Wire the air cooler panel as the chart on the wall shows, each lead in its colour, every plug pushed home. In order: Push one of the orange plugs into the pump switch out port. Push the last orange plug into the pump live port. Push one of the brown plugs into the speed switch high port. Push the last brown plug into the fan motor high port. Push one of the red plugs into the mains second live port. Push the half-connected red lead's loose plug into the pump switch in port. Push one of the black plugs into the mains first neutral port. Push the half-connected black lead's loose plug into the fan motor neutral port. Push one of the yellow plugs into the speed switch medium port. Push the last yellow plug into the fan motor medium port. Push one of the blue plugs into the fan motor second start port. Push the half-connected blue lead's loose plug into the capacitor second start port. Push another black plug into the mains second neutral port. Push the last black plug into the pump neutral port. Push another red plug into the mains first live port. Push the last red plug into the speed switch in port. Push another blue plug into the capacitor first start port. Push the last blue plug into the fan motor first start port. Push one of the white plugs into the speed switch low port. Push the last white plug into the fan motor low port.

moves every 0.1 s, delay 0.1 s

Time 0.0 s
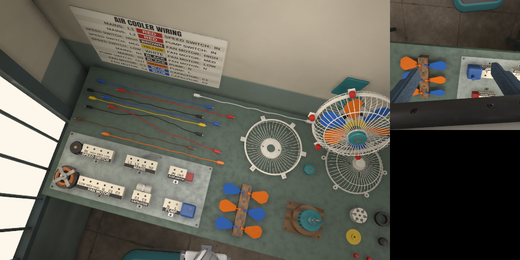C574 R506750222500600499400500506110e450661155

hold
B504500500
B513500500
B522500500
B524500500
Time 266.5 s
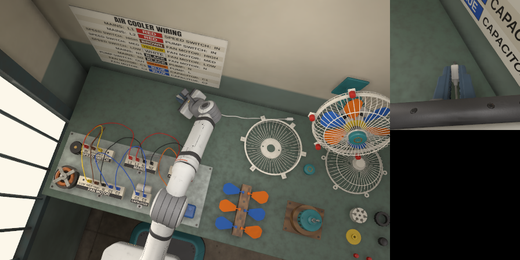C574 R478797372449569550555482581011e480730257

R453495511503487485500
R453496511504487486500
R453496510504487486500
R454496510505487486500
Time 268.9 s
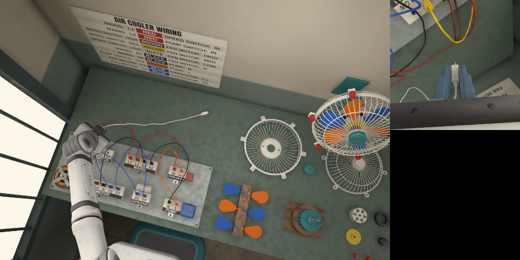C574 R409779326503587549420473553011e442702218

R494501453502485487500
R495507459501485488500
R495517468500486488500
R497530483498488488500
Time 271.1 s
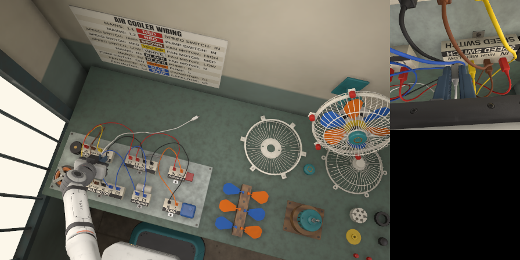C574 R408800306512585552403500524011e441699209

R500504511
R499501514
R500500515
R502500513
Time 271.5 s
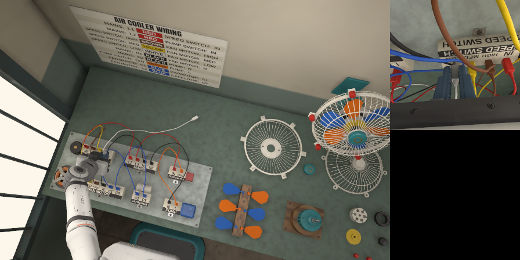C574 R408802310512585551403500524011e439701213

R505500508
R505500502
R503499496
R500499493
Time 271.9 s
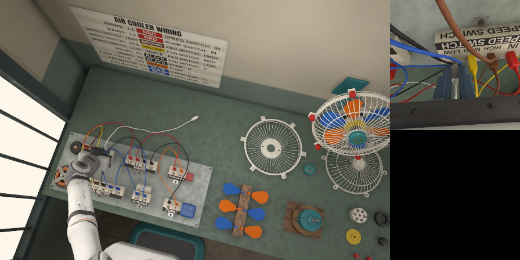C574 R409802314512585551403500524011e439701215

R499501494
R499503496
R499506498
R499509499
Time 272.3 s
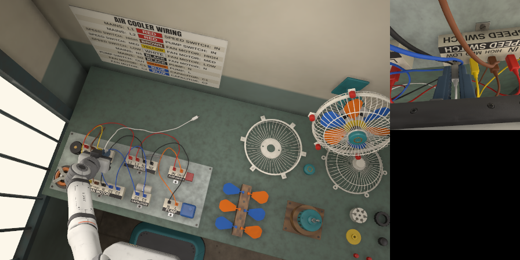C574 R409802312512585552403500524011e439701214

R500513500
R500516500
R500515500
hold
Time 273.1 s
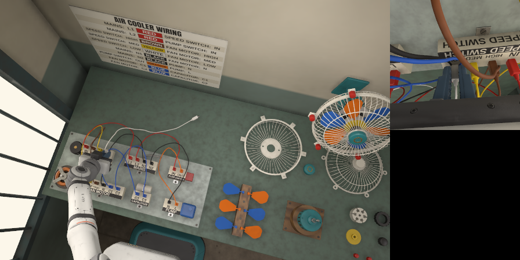C574 R409804311513584554403500524011e438701215

R500498500
hold
hold
R500497500
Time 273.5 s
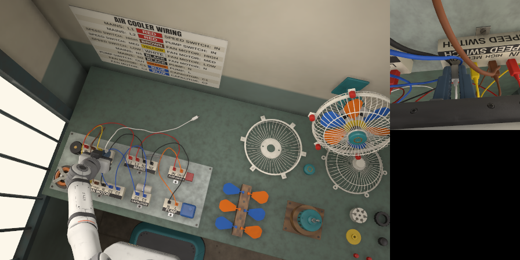C574 R409804312512585551403500524011e439701215

R500496500
R500493500
R500490500
R500488500
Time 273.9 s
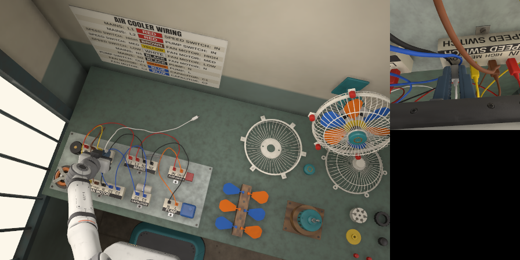C574 R409803312512585550403500524011e439701215

R500486499
R500492499
R500495500
hold
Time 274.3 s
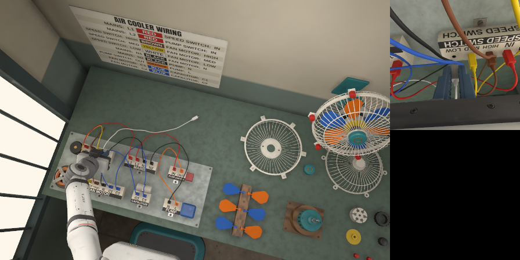C574 R409799312512585552403500524011e440700212

R500499499
R499500495
R498499490
R497497486
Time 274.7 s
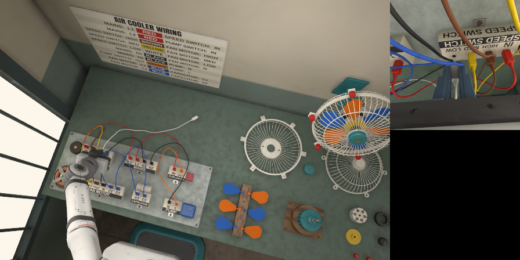C574 R409799311512585552403500524011e440700212

R496496485
R497497490
hold
hold
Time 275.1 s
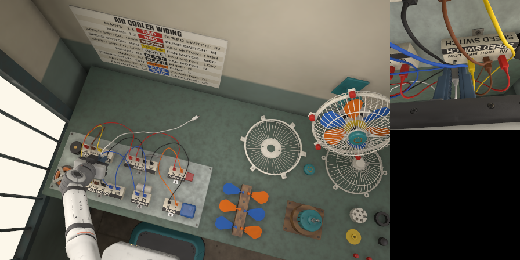C574 R407797306512585552403500524011e441699208

hold
R500506500
R501512502
R501512505
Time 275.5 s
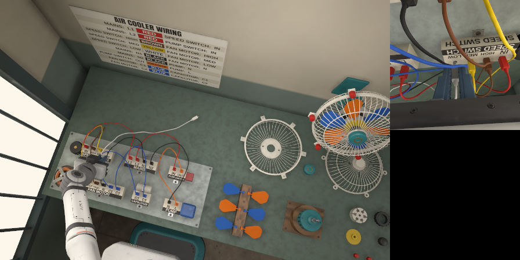C574 R408799306512585551403500524011e441699208

R502507508
R503503510
R503501512
R500500510
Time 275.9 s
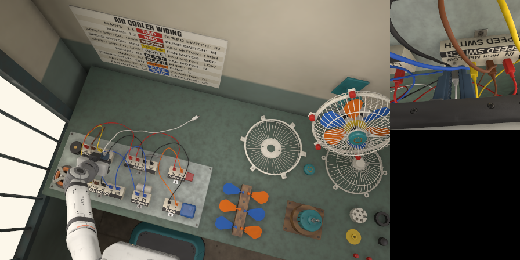C574 R408802309512585551403500524011e440700212

R497500508
R498500508
R501500509
R505500509
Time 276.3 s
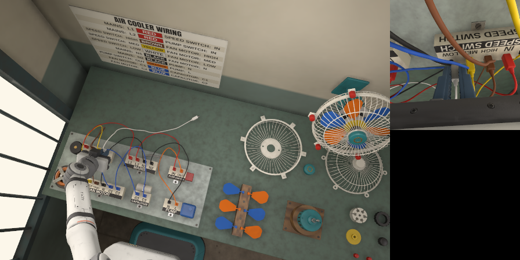C574 R408802313512585551403500524011e439701214

R507499507
R507499501
R505500494
R502500489
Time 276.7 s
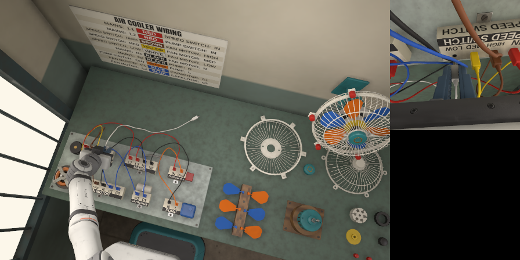C574 R410802315512585551403500523011e439701216

R498500488
R495500490
R493500493
R495500498
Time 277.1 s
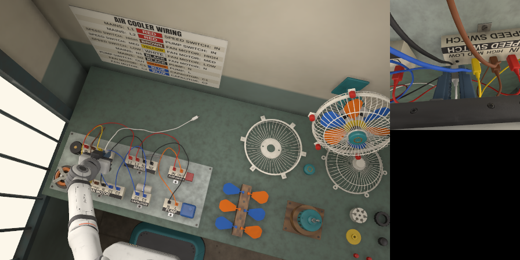C574 R409802310512585552403500524011e440701213

R499500503
R501501505
R501502504
R501505502
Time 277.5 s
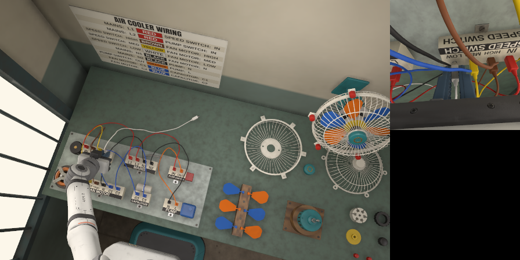C574 R409802311512585551403500524011e439701213

R501509501
R500513500
R500515500
R500515500
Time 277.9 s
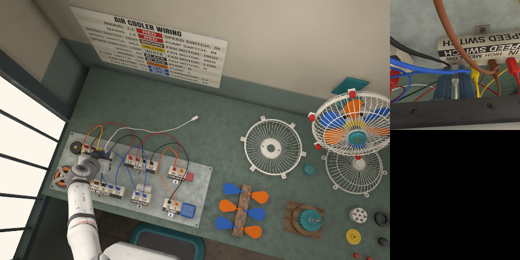C574 R409804312512584553403499524011e439701214

hold
hold
R500505500
R500501500
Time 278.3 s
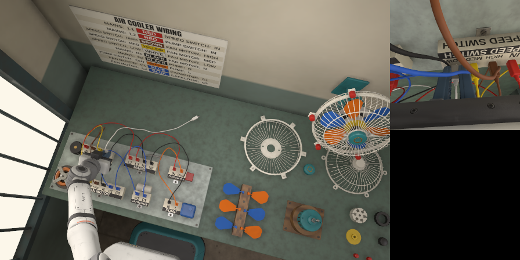C574 R409804312513584553403500523011e438701215

R500499500
R500498500
hold
hold
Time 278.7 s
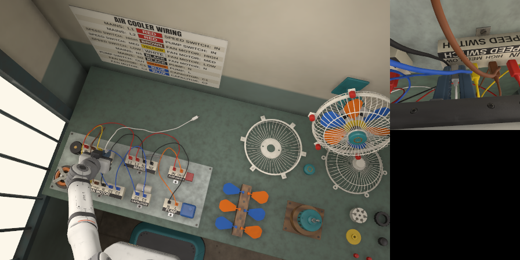C574 R409804312512585551403500524011e439701215

R500498500500500500510
R500498500500500500507
hold
hold
R499492495500500500504
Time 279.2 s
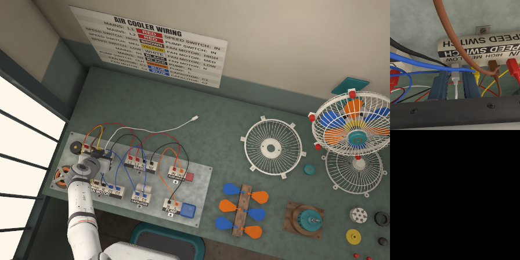C574 R409804312512585551403500524018e439701215

R497478488
R496467484501497498500
R497466486503491495500
R498468492503486492500
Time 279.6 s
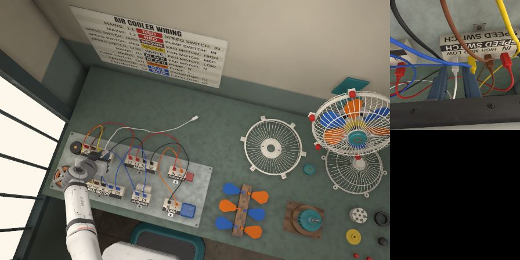C574 R408796308512585552403500522022e441699209

R499470496504484490500
R501472500504484489500
R506475503504485488500
R514481507503487486500
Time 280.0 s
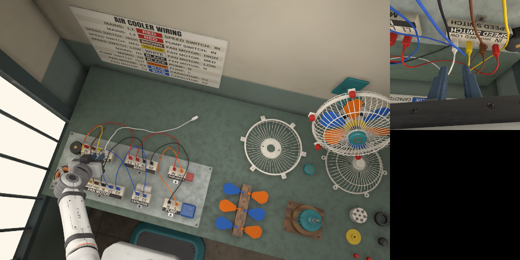C574 R408784306511580559401512502022e446697200

R522489511501488484500
R528497514499490483500
R531500515497490482500
R531500515497491482500
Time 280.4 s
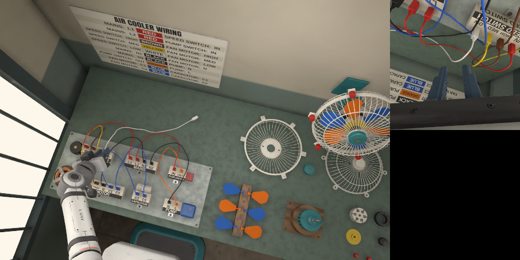C574 R415779310517576563407533485022e447697199

R530500515497491482500
R530500515496491482500
R530500515495491483500
R530500515495491483500
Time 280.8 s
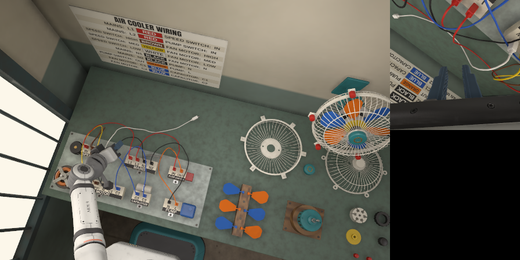C574 R428779316528573562421554471022e447698203

R531499514495491483500
R530500514494491482500
R530500514493491483500
R530500515493492483500
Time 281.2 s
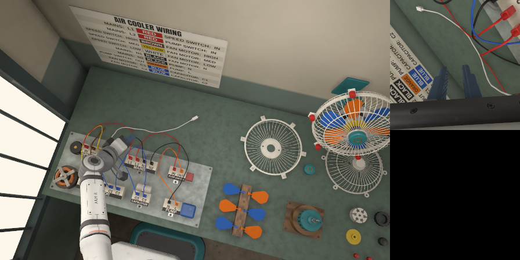C574 R440779322537570561440568457022e447698207

R530500515493492483500
R529500515492492483500
R530499514492492483500
R530499514492492484500
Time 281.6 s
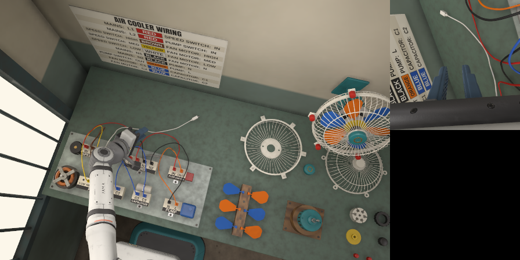C574 R452779329546567559464574444022e447700214

R529500514491492484500
R529500515490492484500
R529500514490492484500
R530500514490493484500
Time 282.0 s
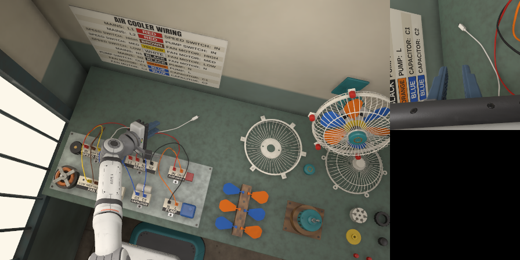C574 R464779335554562556488572432022e448702220

R529502514490493484500
R527506514489493485500
R525511511488493486500
R521514510487493487500
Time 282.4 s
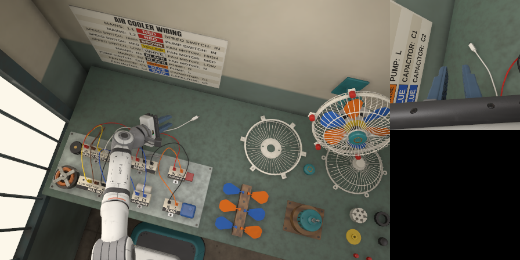C574 R475780341562558553510561422022e449705227

R518518508486492487500
R515520507486492487500
R513521506486492488500
R511522506486492489500
